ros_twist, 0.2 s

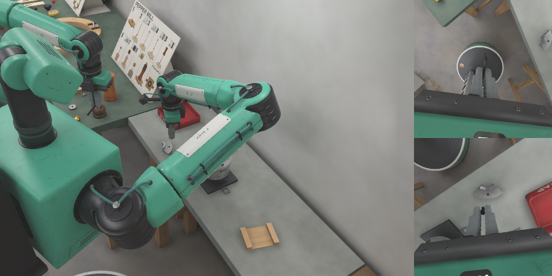R 518 26 964, -1 0 -100, 66 75 0, 8. L 363 214 1086, -1 0 -100, 44 -90 -1, 4. Base. Camera -237 -661 1855, 61 43 -66, 61 -79 5

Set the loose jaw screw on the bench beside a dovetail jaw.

right_twist: {linear: {x: 0.015, y: 0.054, z: -0.083}, angular: {x: 0.01, y: 0.00, z: -0.34}}
right_gripper: {position: 0.000}
left_twist: {linear: {x: 0.000, y: 0.000, z: 0.000}, angular: {x: 0.00, y: 0.00, z: 0.00}}
left_gripper: {position: 0.000}
cmd_vel: {linear: {x: 0.000, y: 0.000}, angular: {z: 0.00}}
